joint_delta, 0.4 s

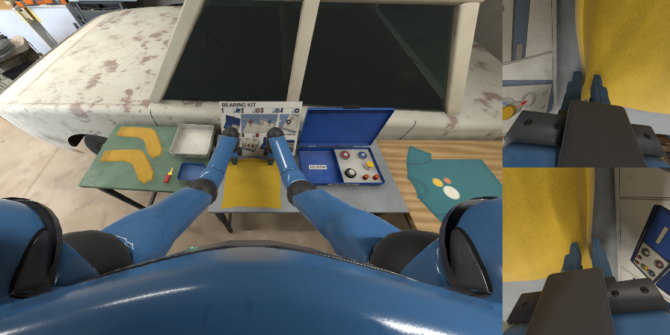R joints -11 32 54 0 -86 -78, 607 -111 13, 0 0 -100, 100 -2 0, 20. L joints -13 33 52 0 -85 -78, 609 93 13, 0 0 -100, -100 3 0, 18. Torso joints 739. Base. Head 0 60. Camera 96 0 828, 50 0 -87, 0 -100 0

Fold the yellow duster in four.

R499486521500492501485 L500485523500492500486 B500500500
